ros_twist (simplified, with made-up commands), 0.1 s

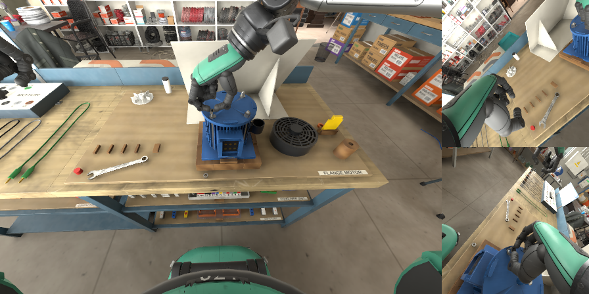R 430 7 192, 0 1 -100, 0 100 1, 1, tips 18 34 106, 19 57 108, 7 45 63, -10 43 56, -22 42 51. L 375 327 275, 0 0 -100, -98 18 0, 11, tips 18 -28 107, 17 -66 107, 6 -43 74, -10 -40 66, -21 -39 60. Base. Head -2 43. Camera 144 -3 411, 63 -2 -78, -3 -100 0

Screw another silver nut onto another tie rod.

right_twist: {linear: {x: 0.000, y: 0.001, z: -0.025}, angular: {x: 0.00, y: 0.00, z: 0.00}}
right_gripper: {position: 0.000}
right_thumb: {thumb_x: 0.000, thumb_y: 0.000, thumb_z: 0.000}
right_index: {index_x: 0.000, index_y: 0.000, index_z: 0.000}
right_middle: {middle_x: 0.000, middle_y: 0.000, middle_z: 0.000}
right_ring: {ring_x: 0.000, ring_y: 0.000, ring_z: 0.000}
right_little: {little_x: 0.000, little_y: 0.000, little_z: 0.000}
left_twist: {linear: {x: 0.000, y: 0.000, z: 0.000}, angular: {x: 0.00, y: 0.00, z: 0.00}}
left_gripper: {position: 0.011}
left_thumb: {thumb_x: 0.000, thumb_y: 0.000, thumb_z: 0.000}
left_index: {index_x: 0.000, index_y: 0.000, index_z: 0.000}
left_middle: {middle_x: 0.000, middle_y: 0.000, middle_z: 0.000}
left_ring: {ring_x: 0.000, ring_y: 0.000, ring_z: 0.000}
left_little: {little_x: 0.000, little_y: 0.000, little_z: 0.000}
cmd_vel: {linear: {x: 0.000, y: 0.000}, angular: {z: 0.00}}
head: {pan: 0.00, tilt: 0.00}
